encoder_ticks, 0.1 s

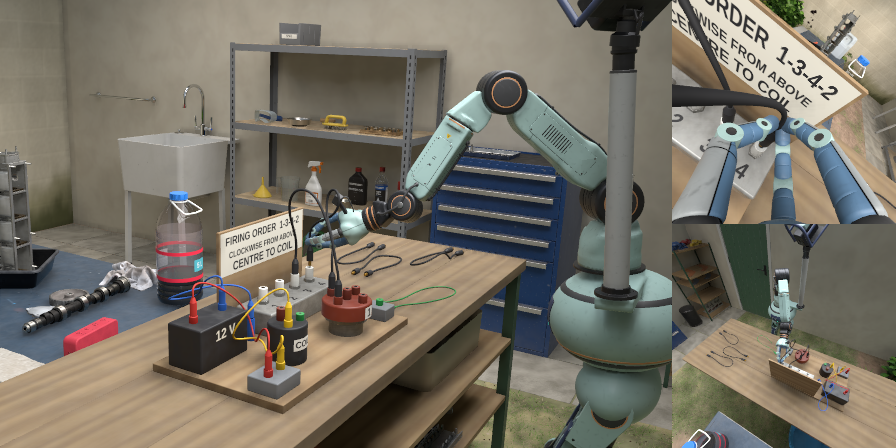R joints -32 39 105 -153 38 -107, 631 320 1021, 88 23 -42, 25 -97 -1, 1, tips 0 -15 147, 5 1 149, -5 1 149. Torso joints 311. Base. Camera -277 1820 1491, 48 -85 -24, -87 -50 3
1688,2497,3247,312,2475,828,1,0,-15,147,5,1,149,-5,1,149,311,0,0,2048

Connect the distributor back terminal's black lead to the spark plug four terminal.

1690,2502,3245,306,2477,836,21,0,4,137,-22,-13,128,22,-12,127,311,0,0,2048
